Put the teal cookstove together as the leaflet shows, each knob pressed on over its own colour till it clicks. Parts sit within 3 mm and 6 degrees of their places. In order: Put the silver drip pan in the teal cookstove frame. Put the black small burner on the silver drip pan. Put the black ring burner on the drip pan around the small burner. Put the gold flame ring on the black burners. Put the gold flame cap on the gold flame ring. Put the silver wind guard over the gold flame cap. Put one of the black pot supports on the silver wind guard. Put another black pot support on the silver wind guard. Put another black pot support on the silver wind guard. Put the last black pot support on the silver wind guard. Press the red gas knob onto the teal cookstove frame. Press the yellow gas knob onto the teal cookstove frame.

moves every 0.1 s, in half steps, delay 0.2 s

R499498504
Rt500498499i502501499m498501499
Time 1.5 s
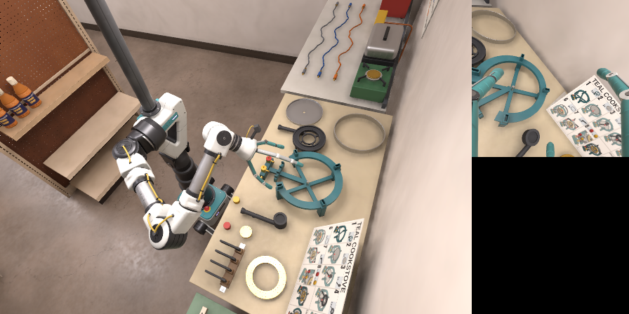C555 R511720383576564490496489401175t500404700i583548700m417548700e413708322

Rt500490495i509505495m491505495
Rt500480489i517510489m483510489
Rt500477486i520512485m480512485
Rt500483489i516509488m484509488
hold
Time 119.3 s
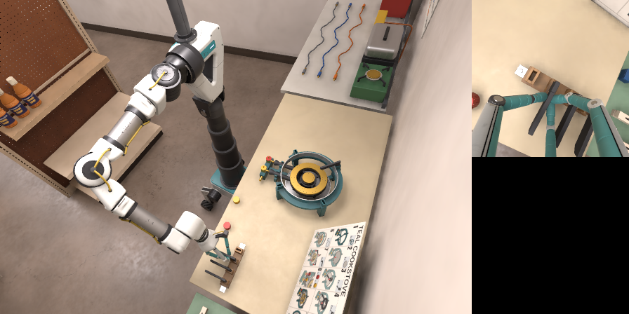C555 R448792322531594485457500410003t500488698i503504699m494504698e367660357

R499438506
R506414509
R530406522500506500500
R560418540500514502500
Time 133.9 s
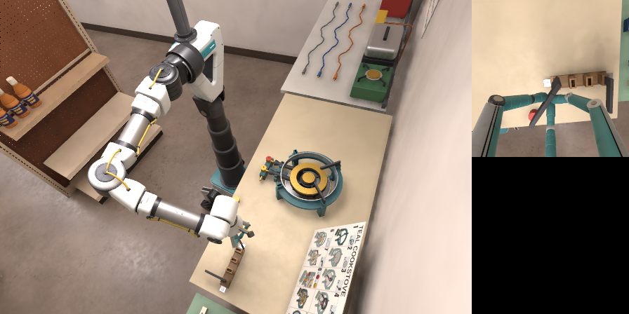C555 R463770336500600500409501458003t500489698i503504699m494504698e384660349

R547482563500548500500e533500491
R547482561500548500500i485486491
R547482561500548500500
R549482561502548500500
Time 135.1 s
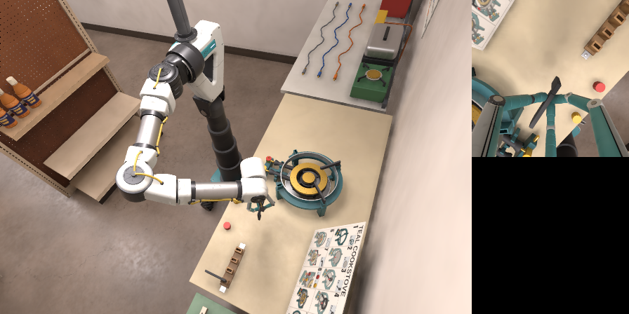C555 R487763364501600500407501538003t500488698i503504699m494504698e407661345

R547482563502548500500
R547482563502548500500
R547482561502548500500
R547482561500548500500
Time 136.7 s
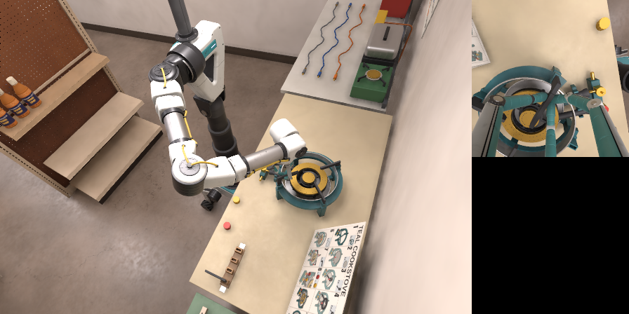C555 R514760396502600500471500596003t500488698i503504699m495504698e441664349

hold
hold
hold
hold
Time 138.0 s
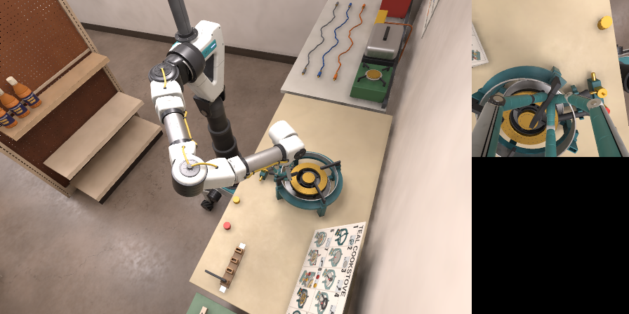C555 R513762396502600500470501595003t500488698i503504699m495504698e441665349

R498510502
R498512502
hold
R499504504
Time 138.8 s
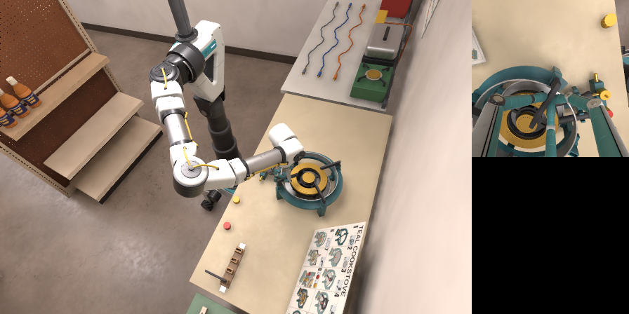C555 R514765396503600500469501595003t500488698i503504699m495504698e441667349

R498508502500500502500
R498516502
R500520502
R500522502
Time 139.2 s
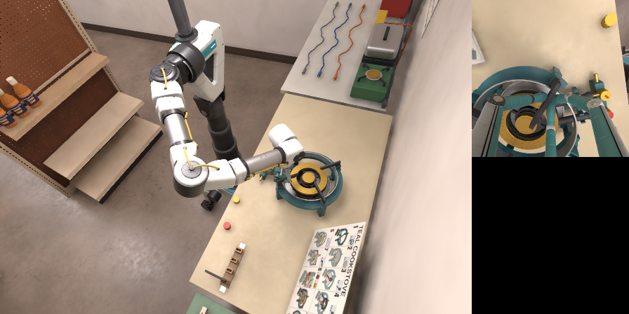C555 R514766396502600501469500595003t500488698i503504699m495504698e441668349

R500518502498500502500t500511496i490489494m511493495
R498512502t500504499i496496499m504498499
Rt500499500i501500500m499500500
Rt500499500i501501500m499501500
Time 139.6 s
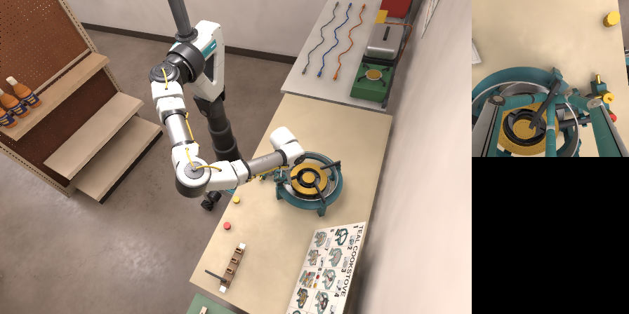C555 R514770396501600500469500595003t500488699i503504699m494504698e442669350

Rt500498500i502500500m499501500
Rt500498500i502500500m498501500
Rt500494500i507503500m494503500
Rt500495500i513505499m493503500
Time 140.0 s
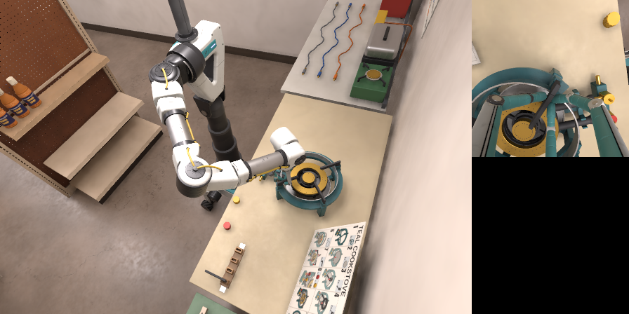C555 R513770396501600500469500595008t500485699i505506700m492506698e442669350

Rt500498501i511504500m494502501
Ri505501500m497501501
R499496504
R499486504
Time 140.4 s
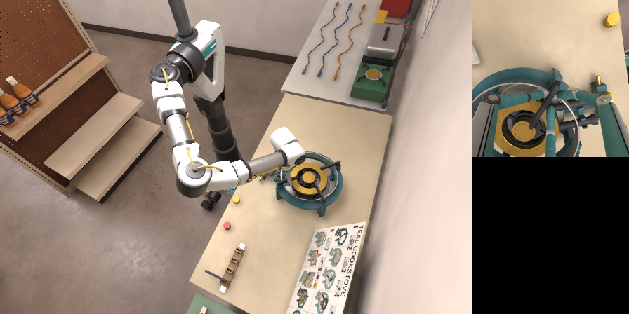C555 R514770396501600500469500595024t500481700i517510699m485509699e442669350

R498470502t500499499m499501500
R490446492497504497500e477468489
R479432478495506495500t500499500i501500500
R454444451490512490500m499500500
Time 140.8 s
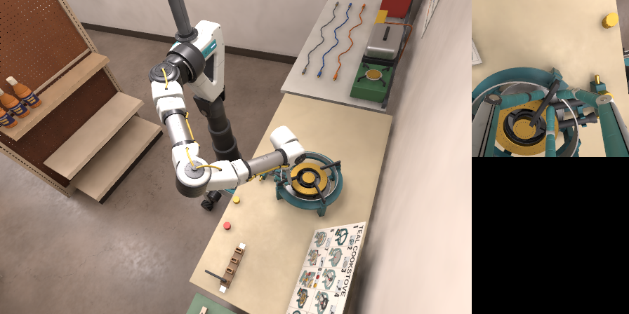C555 R513767395502600500470501595025t500481699i516509699m484510699e441668349

R432470425484518485500
R421492405483522481500
R421504395481524480500
R430506389483524481500e365488491
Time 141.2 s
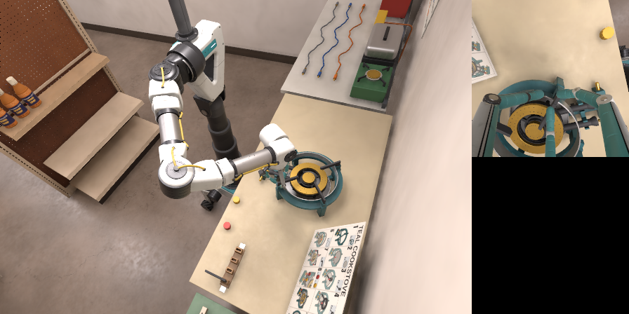C555 R505760384509599492478510597026t500480700i517509699m483510699e426662345

R439508385484524483500e379486499
R437508385486524485500
R430510389487524489500
R416510398490524492500
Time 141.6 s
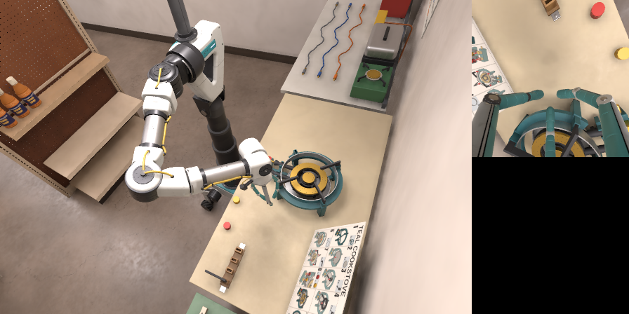C555 R494762364517597482493520598026t500480700i517509699m483510699e405660345

R405510406492524494500
R397512416495524497500
R394514421498524500500
R399516416503524503500
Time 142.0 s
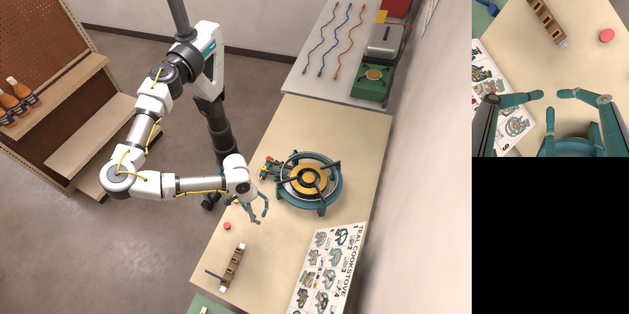C555 R479764348518595475508524597026t500480700i517509699m483510699e386659348

R407516406507526505500
R416518398512526506500
R417518394516524507500
R418518391520524508500
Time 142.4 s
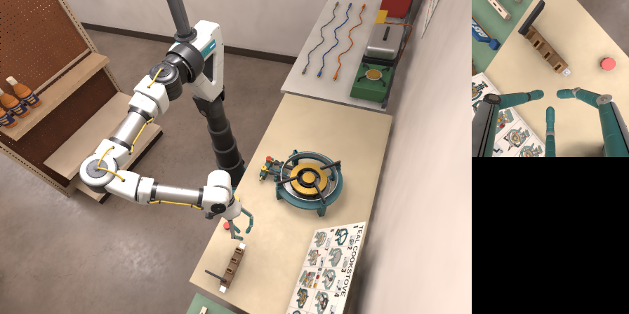C555 R463767333513596476521521596026t500480700i517509699m483510699e374658353

R418518389525524509500
R420520389526524508500
R423524392526524508500
R433536411523520509500
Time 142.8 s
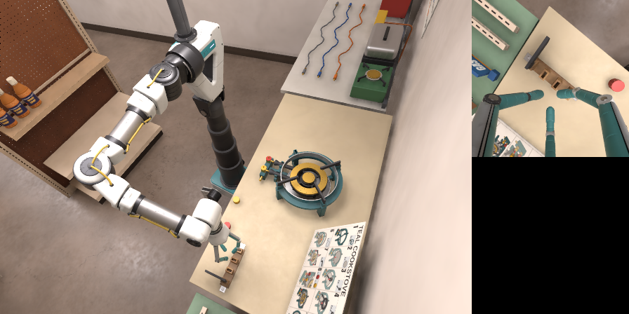C555 R449771315505599488533509594026t500480700i517509699m483510699e371658354

R448546432516516509500e549516479
R469550462510510506500
R485540481
R495526497
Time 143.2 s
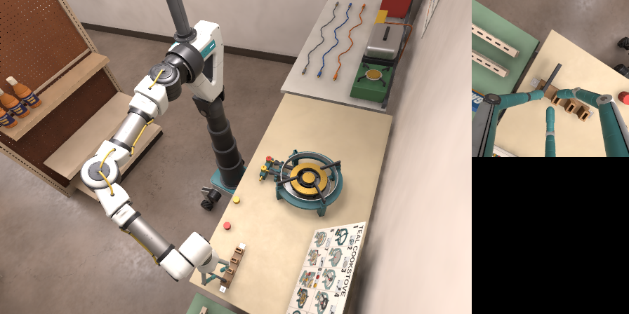C555 R439778303500600500542500591026t500480700i517509699m483510699e377660352

hold
hold
R499498504
hold
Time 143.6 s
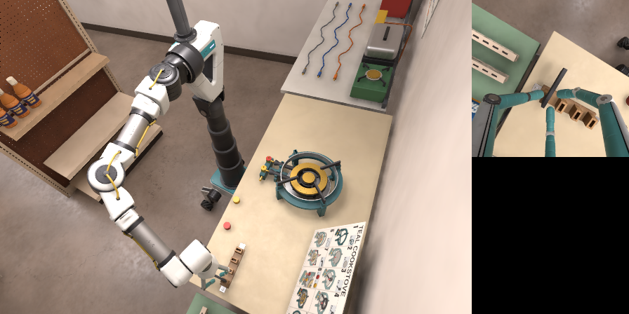C555 R438782302500600500543500590026t500480700i517509699m483510699e379661351

hold
R499506504500502500500
R501516506500504500500
R501532506
R503544505500504498500
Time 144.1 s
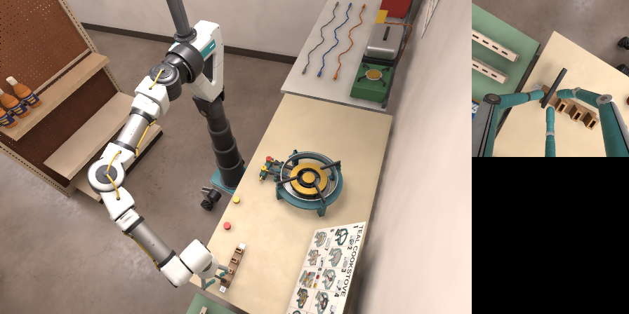C555 R438783302500600500544500590026t500480700i517509699m483510699e380661351

R501544506
R499536504t500503500i498499500m502499500
R499520504t500505500i496498500m504498500
Rt500505500
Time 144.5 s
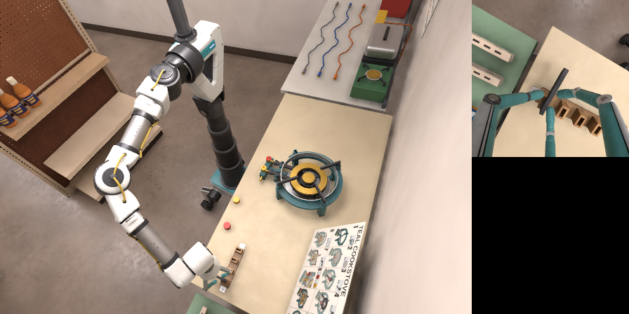C555 R438790302500600500546500589025t500481700i517509699m483509699e383664350

Rt500505500i496498500m504497500
Rt500505500i496498500m504497500
R499498504500498500500t500505500i496498500m504497500
Rt500505500i501500500m505497500
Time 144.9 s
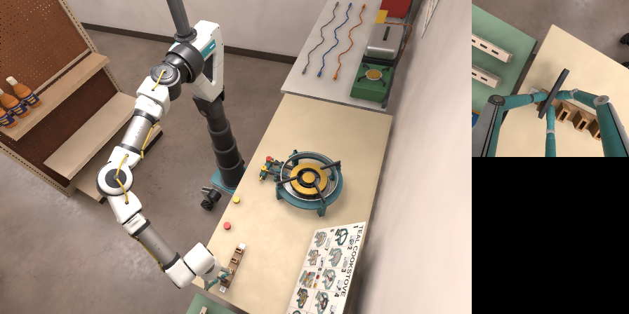C555 R438792302500600500545500589014t500488700i512507699m488508700e384665350

Rt500500499i501500500m505496500
R499496504498498500500t500499499m505496499
Rm506495499
R498496502m506495499
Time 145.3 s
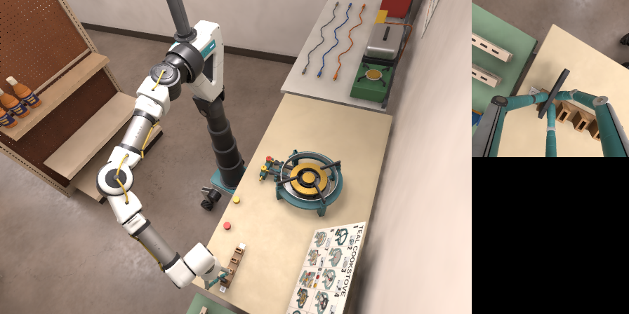C555 R438792302500600500545500590012t500488699i512508700m491507701e384665350

R498496502500498500500m506495499
Rt500504499i495497498m506495497
Rt500509497i488493495m512490493
R498494502t500514494i482489492m518487489
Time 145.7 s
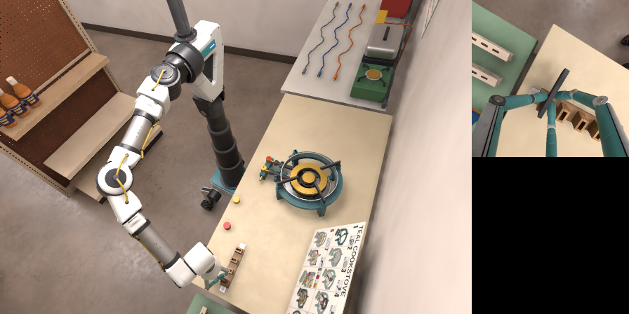C555 R439792302500600500543500590010t500488699i511507699m494506701e383665350

R498484502t500515494i486490494m516486491
R498466502i488490495
R498432502
R497400505m514486492
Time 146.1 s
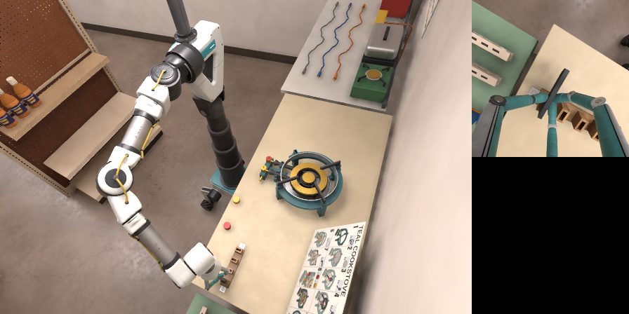C555 R438791302500600500543500590004t500490698i507506698m498505699e383664350

R499374504
R502362508500498500500
R509356514500494500500i488490494m513485492
R516360527500488502500
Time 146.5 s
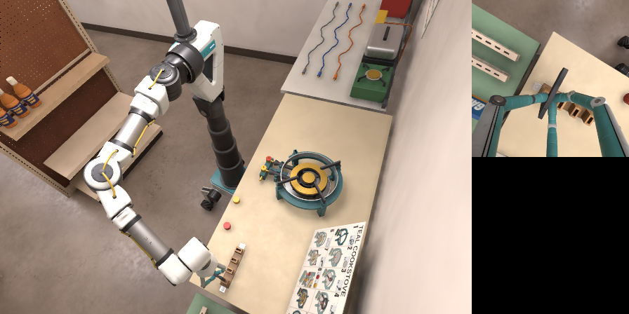C555 R438773302501600499543500590003t500490698i507505698m498505699e375659353

R532382550500476502500
R547410573500466502500
R561446589500456502500i489490495m512485493
R567470596500452502500
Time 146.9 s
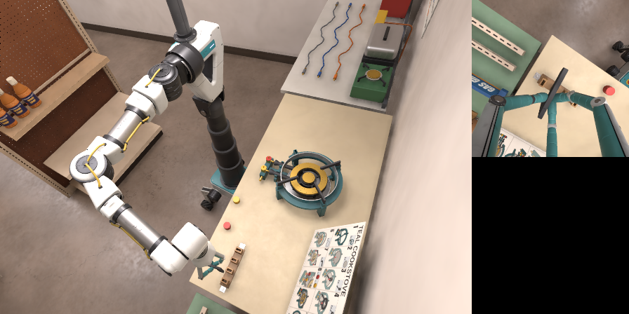C555 R443753309500600499533501594003t500489698i507505698m498505699e369656355

R567488600500450502500
R567494600500452500500
R568496602502452500500i489490495m511484493
R567496600502452500500
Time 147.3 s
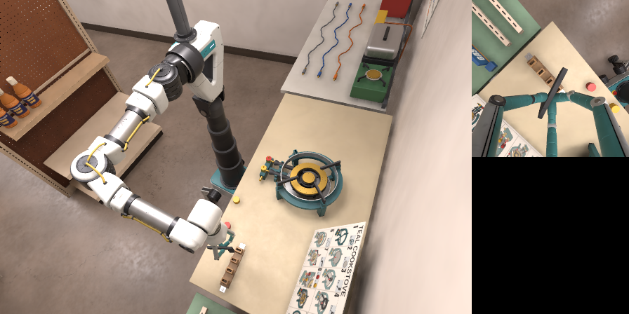C555 R454750324500600499506501600003t500489698i507504698m498504699e372656354

R567496600502450500500e545500480
R567496600500450500500e553498480
R567496600500450500500
R567498600500452500500
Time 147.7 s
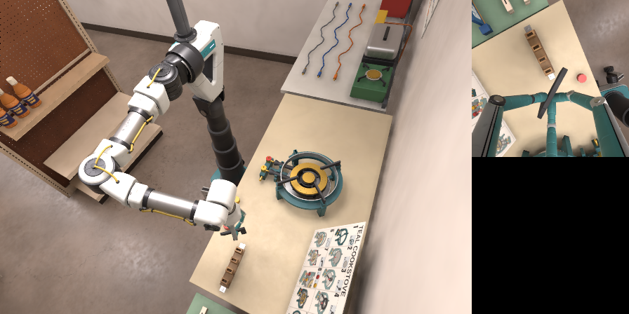C555 R465750339500600499478501598003t500489698i507504698m498504699e380656350

R567498600500452500500t500516494i490490495m510484493
R567498600500452500500
R567496600500450500500
R567496600500450500500e587502487
